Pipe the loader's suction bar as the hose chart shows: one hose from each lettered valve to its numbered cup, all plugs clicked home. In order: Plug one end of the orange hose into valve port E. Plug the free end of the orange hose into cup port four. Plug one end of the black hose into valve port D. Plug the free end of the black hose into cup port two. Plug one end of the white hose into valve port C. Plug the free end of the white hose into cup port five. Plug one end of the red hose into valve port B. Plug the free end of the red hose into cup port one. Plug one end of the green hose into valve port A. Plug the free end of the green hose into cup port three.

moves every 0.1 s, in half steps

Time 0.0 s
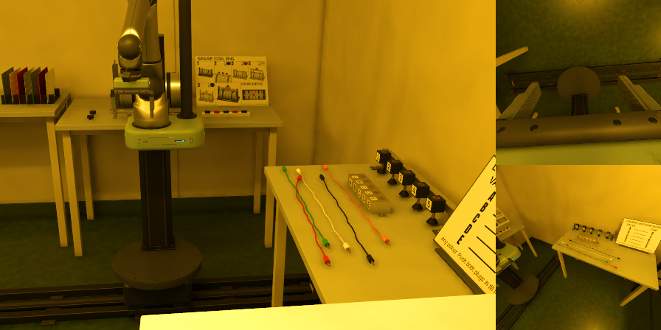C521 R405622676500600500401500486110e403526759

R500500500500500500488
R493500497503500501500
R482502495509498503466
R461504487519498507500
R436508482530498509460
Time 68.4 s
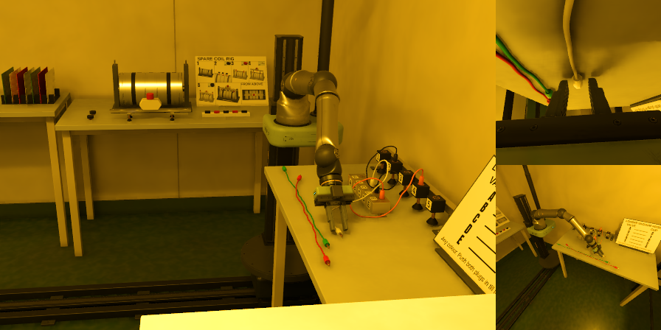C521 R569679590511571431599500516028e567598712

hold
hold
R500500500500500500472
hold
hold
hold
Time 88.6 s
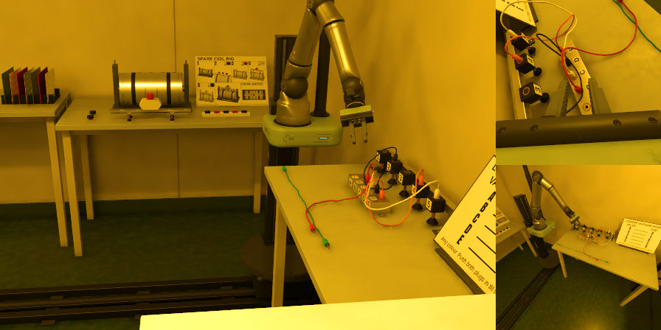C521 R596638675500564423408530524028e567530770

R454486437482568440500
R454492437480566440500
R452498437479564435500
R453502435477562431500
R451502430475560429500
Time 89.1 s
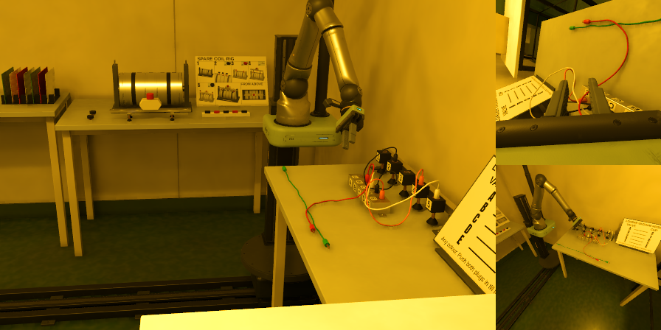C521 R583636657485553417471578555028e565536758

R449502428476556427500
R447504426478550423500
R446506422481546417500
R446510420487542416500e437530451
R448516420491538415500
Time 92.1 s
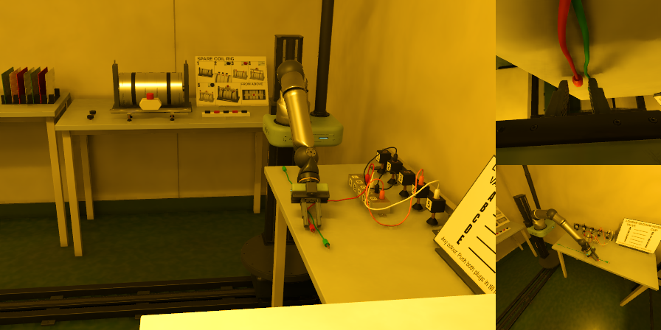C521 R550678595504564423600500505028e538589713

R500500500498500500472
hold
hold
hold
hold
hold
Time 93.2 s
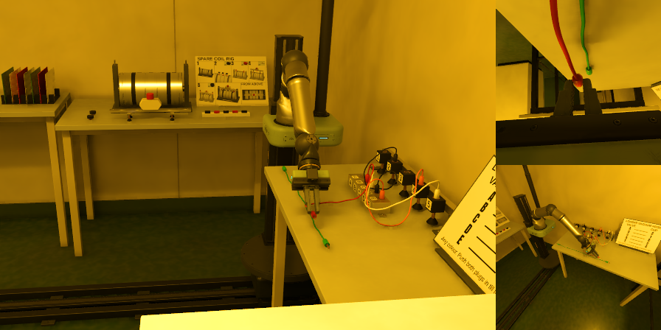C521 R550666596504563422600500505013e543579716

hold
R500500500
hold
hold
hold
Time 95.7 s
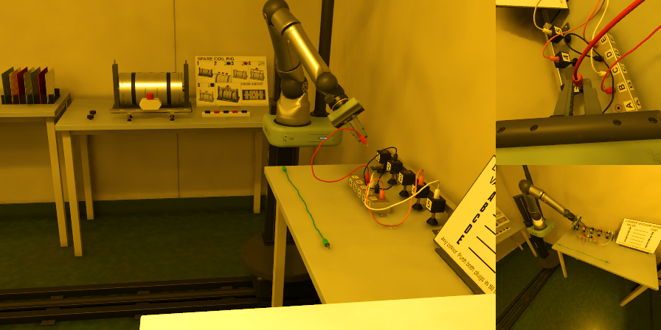C521 R599632667550566445422562503013e525539756

R555502586471422543500
R555504588472422541500
R555504590470422537500
R557506590468422535500e481512492
R558516595471430529500
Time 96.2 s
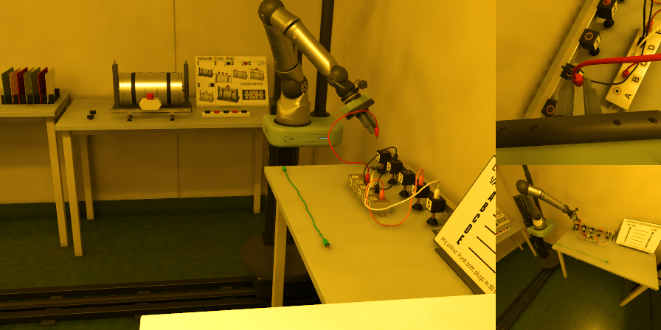C521 R614633692557574465431520431013e521540758

R562530599477442524500
R555548586486462515500
R540560563493482505500
R524552539498494502500
R512538519
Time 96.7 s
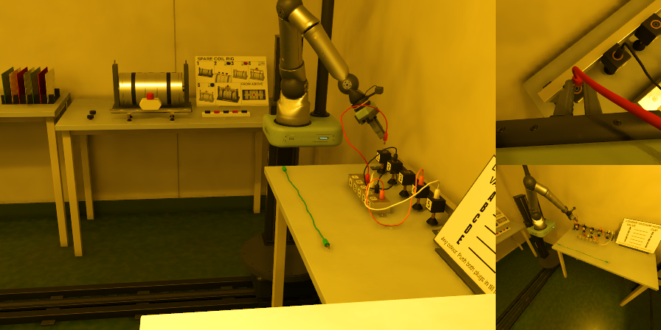C521 R627646712558577473455503411013e540534759

R503524506
R502512502
R500506502
hold
hold
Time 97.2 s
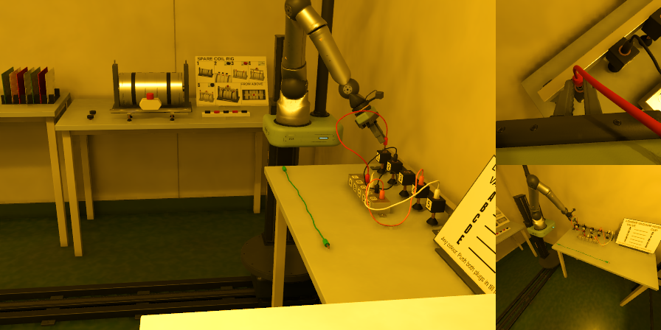C521 R628649713557577473454503411013e545534759

hold
hold
hold
R500502500
R500506502
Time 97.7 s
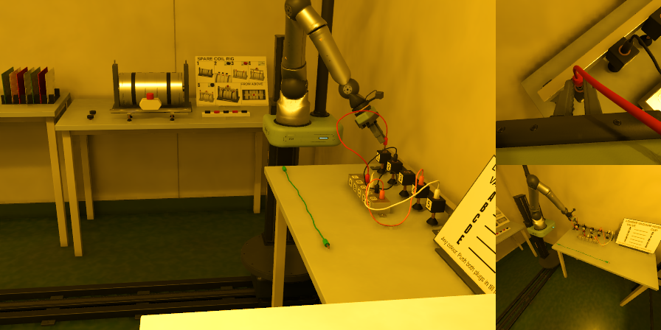C521 R628650713557577473454503411013e546534759

R498514502
R498520500
R500524500
R500528500
R500526500
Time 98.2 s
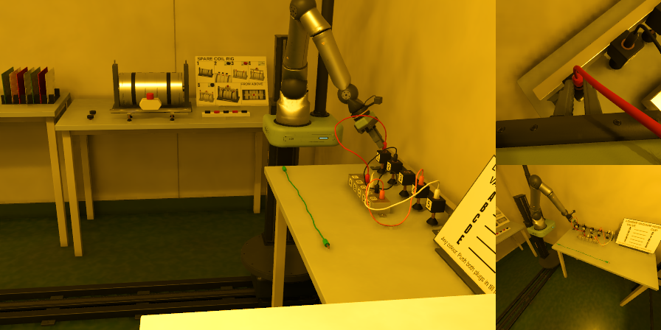C521 R627655713558577473454503411013e551535757

R500526500
R500524500
R500518500
R500520500
hold
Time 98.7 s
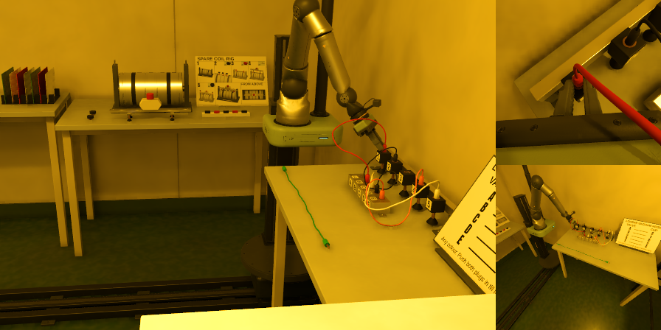C521 R627657713559576472454503411013e553535756

hold
hold
R500508500
R500498500
R500496500502500504500
hold
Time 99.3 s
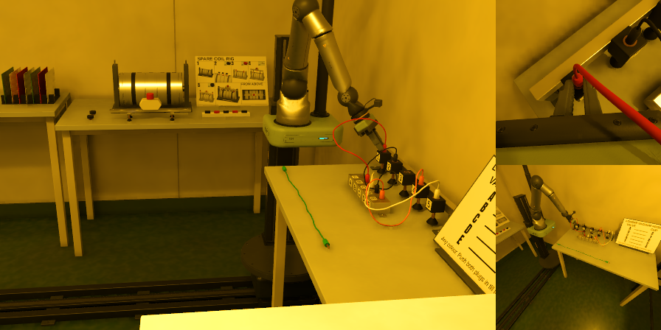C521 R627657713557577473454503411013e553535756

hold
hold
R498496500500500498516
hold
hold
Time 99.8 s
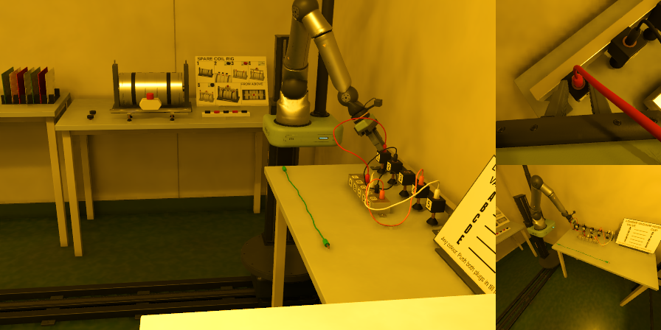C521 R627656713558577473454503411028e552535756

R500502502
hold
hold
hold
hold
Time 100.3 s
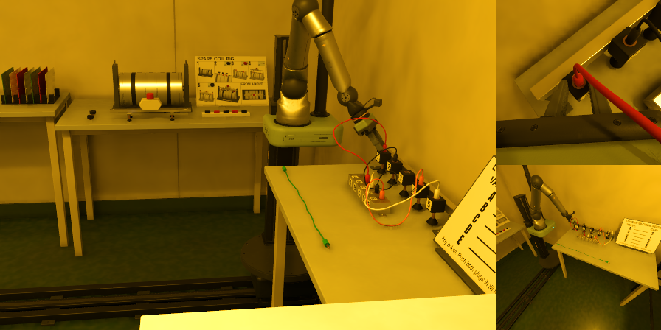C521 R627656713558577473454503411029e552535756

hold
hold
hold
R491486505
R481472508
R472464513
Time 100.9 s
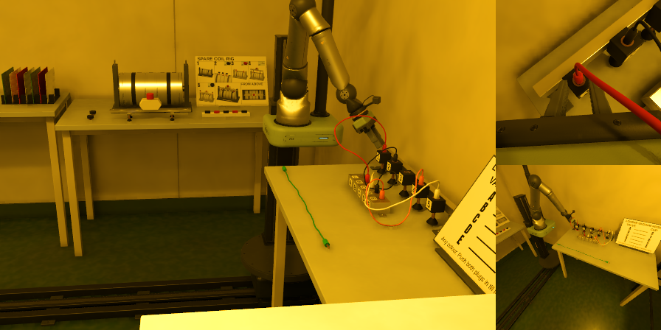C521 R625653714558577473454503411029e548534759

R470462515
R468460515
R466462515502500500500
R461464506508502505500e370536490
R454464499511504507500e355558479
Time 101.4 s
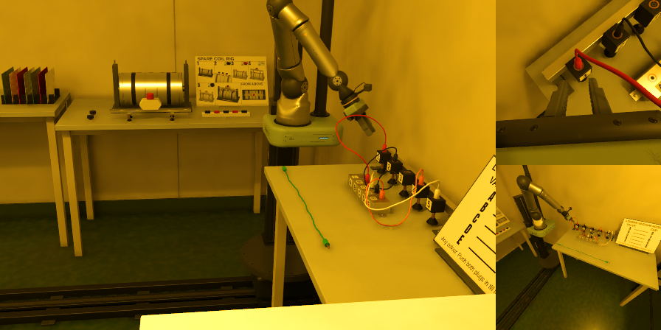C521 R616643718556579474453504412029e524535764

R448462495514504505500e378556491
R448464499517504508500e407548500
R431472491532512519500e428548492
R405480482551520532500
R389494480557528536500
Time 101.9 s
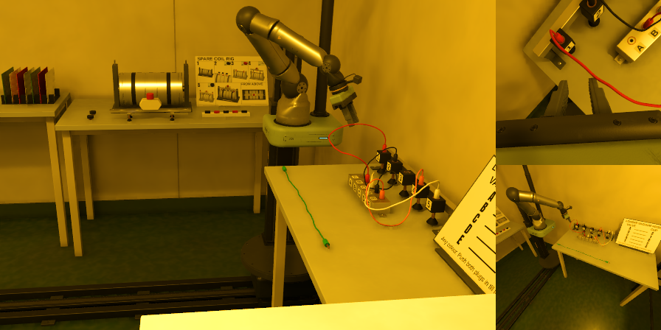C521 R597634715540591492442518420028e499549762

R380504477552536538500
R376514475548538537500e513498489
R376522473547540535500e510508477
R380536473549540535500e511520457
R388546476551538536500e513534437
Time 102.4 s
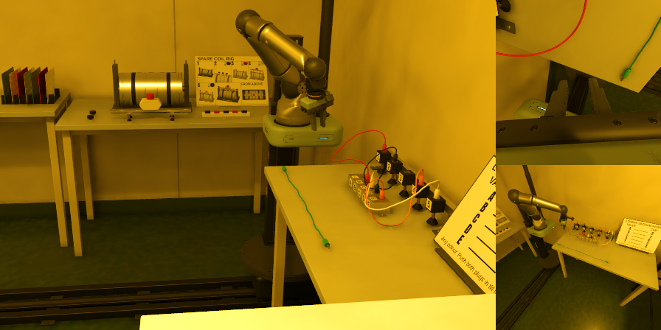C521 R563638709513595528413524458029e500551757

R403556482554532540500e521550418
R419562489556526542500e528566406
R433574491548518541500e526576410
R441582490536510536500e523580420
R461570492522506522500
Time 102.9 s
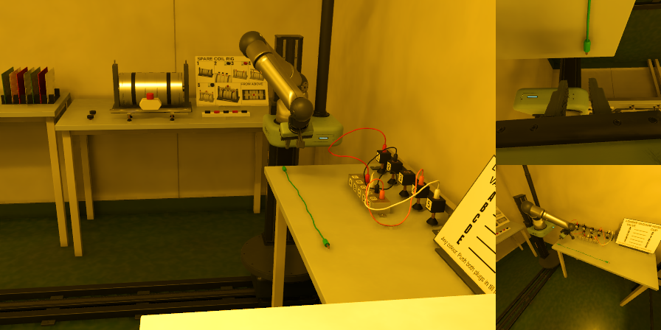C521 R541656705494574567401504486029e505570735

R479548494509502511500
R488524499
R496510500
hold
hold
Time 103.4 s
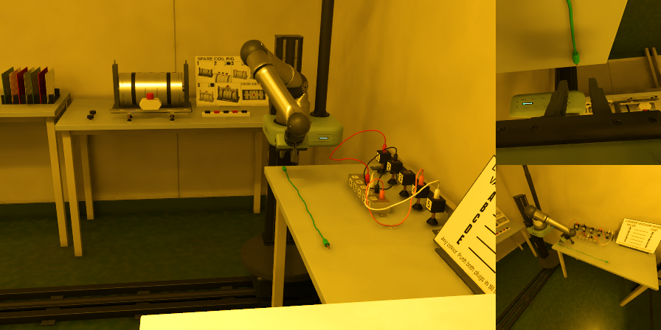C521 R538663705491571570401500487029e505574731

hold
hold
hold
hold
R499506506
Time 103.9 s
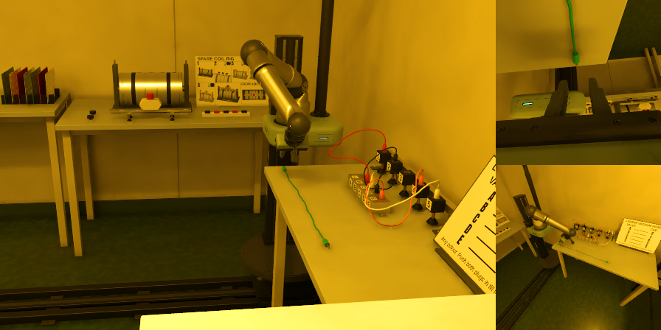C521 R538663705491571570401500487029e505574731

R501516512
R500528522500502500500
R499540532
R498548536500502498500
R499552532e482522498
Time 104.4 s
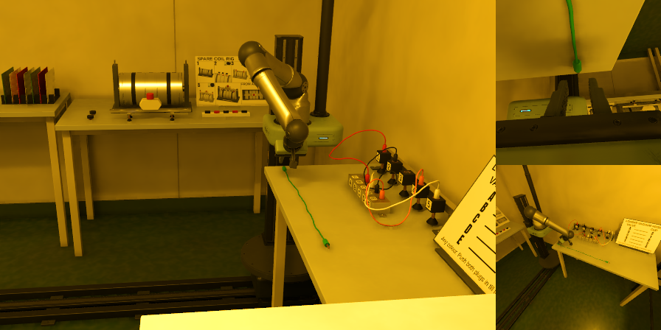C521 R538671712492571570401500488029e503576732

R498542522e486522497
R499528512e492516497
R499518506
R500510504
R500504502
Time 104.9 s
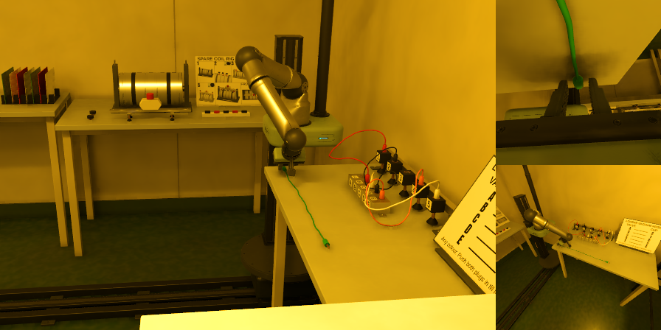C521 R537679715492571570401500489029e501580731

hold
R500500500500500500471
hold
hold
hold
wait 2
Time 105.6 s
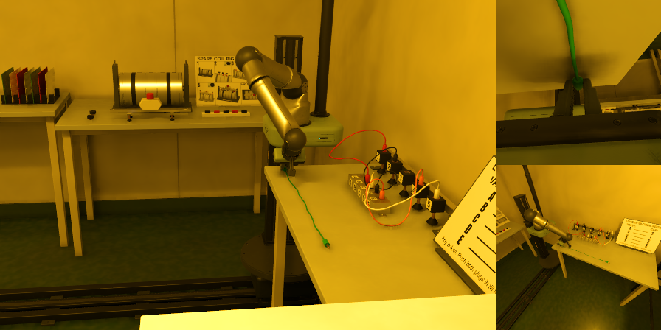C521 R537679715492571570401500489013e501580731

R502488500
R506474501
R514454505496500500500
R523438508490500497500e500444534
R539432512469500489500e493420562
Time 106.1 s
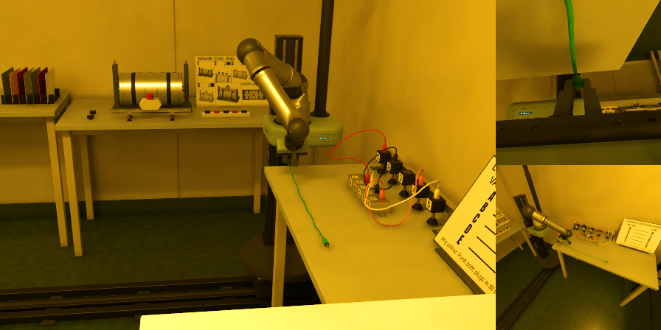C521 R540669716493574567401501488013e502572735

R551438511450498481500e490398593
R561442514440496480500e499394608
R565448513440496480500e508402613
R561456514448496482500e516420600
R551464513459496486500e519440582
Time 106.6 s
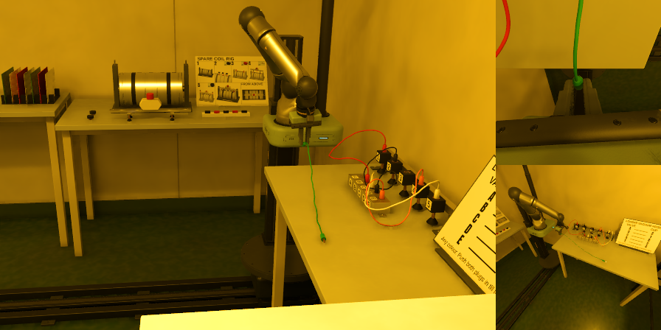C521 R556654720505597522402510482013e504546763

R537474510475498491500e517464552
R525482509
R514492503498500498500
hold
hold
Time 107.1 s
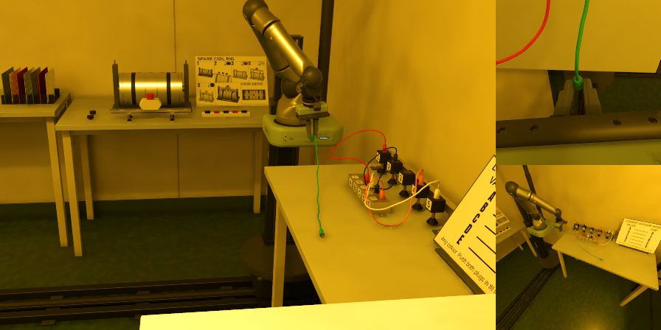C521 R562650722509599510403511480013e506540770

hold
R502500498
R511498495498500500500
R523498490496498498500
R544496481491492493500
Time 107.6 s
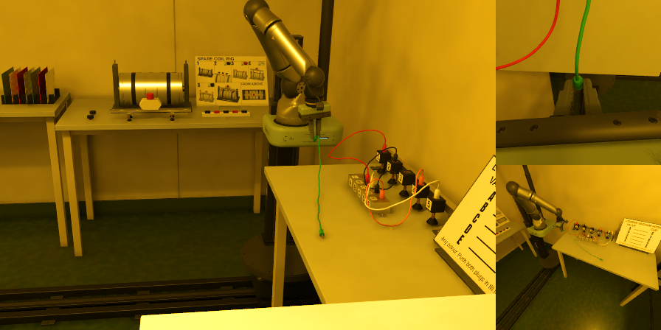C521 R566650720511599508403512478013e507540769

R566496469483486488500
R589494453468476479500e507510475
R605494441453466471500
R606494429445462470500
R599492422443464472500
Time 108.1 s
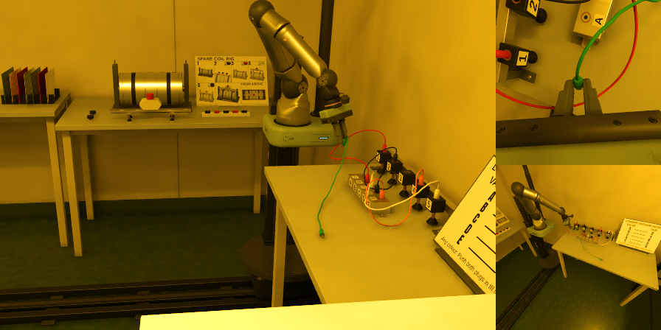C521 R592649704534591477417517446013e512541761

R566494431454472479500
R532498447467482488500
R517502454473488491500
R517504456475488493500
R517502456477488494500
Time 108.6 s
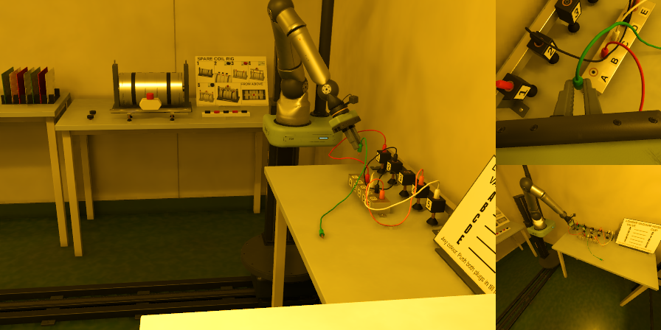C521 R601649690548577459429507429013e530537758

R513518449479490494500
R509544439478494496500
R505554452486496499500
R500546480
R496530496498502500500
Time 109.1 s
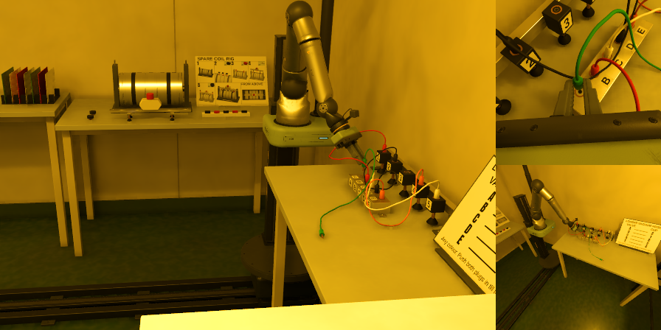C521 R603660679553571452433500426013e546541748

R500518500
R500510502
hold
hold
R500504500
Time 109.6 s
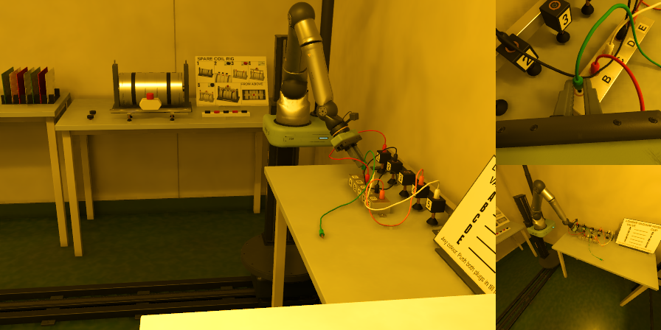C521 R603661679552570452433500426013e548542746

R498508500
R498514500
R500520502
R500526502
R500528500
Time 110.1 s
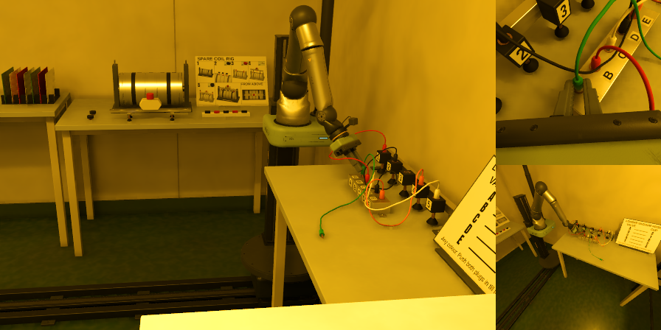C521 R603666679553570452433500426013e549544743

R498528500
R498526500502500502500
R498526500
R498522500
hold
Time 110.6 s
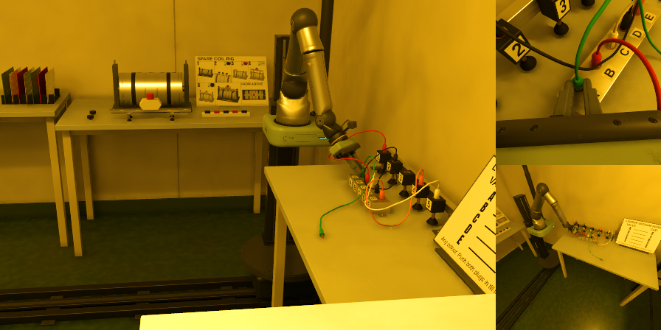C521 R603669679554568451433499426013e550547740

hold
R498510502
R498500502
R498498502
hold
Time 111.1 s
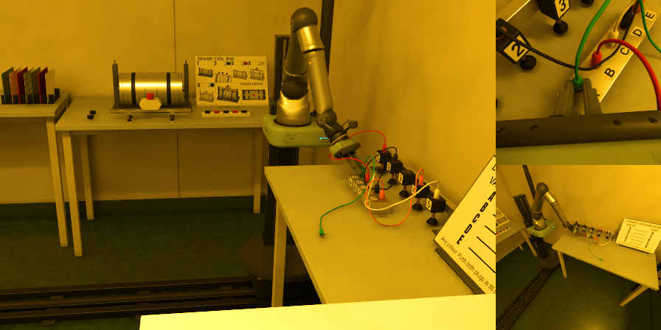C521 R603669679552570452433500426013e550546741

hold
R498498502500500500515
hold
hold
hold
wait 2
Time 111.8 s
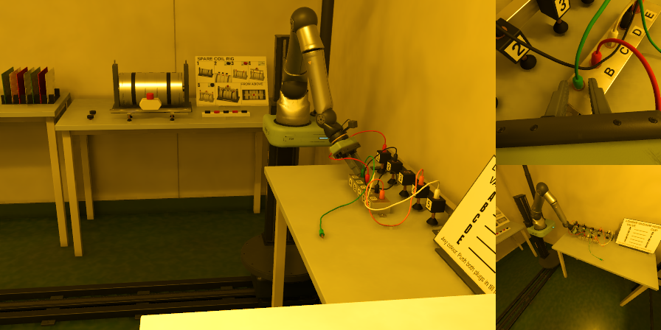C521 R603668680552570452433500426028e550546741

R496492504
R487482511
R475466524
R465450530
R452428531502504496500
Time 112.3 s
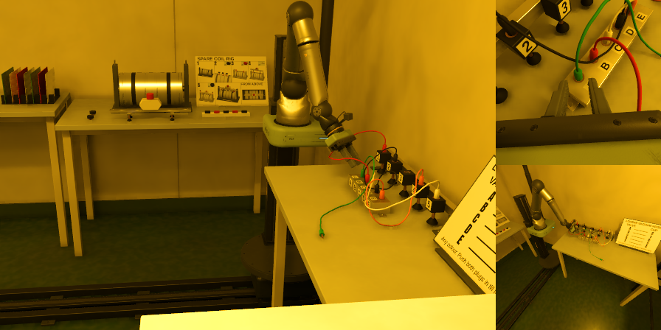C521 R597661684552570452433499426028e546540749

R450412519507514491500
R456414483516536478500
R468428444526558463500
R474452427531568453500
R476474427530570447500
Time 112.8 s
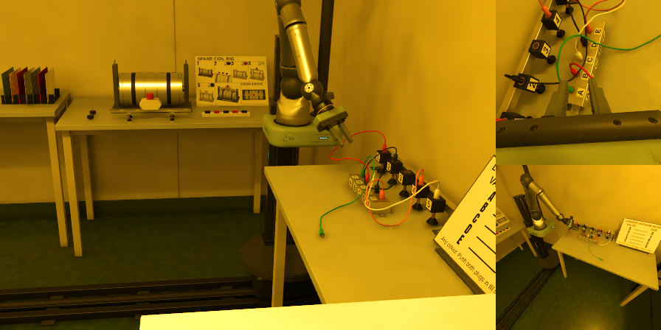C521 R586641677549566444413531461028e536532764

R474486427530572445500
R474492427530572445500
R474496427528570445500
R474500427526568444500
R471502429526570444500
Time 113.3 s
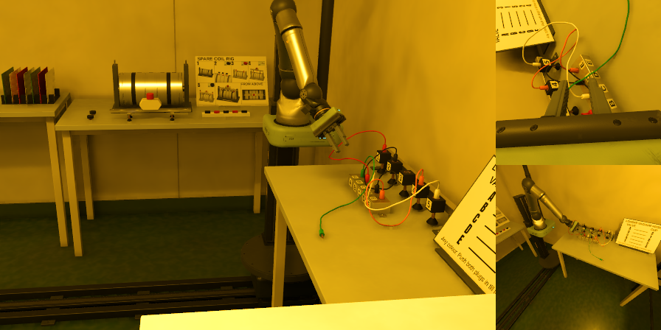C521 R579639656540560430441575530028e532538755

R471504429526570442500
R471504429524568442500
R469504428524570442500
R473506431522570442500
R473508431522568442500
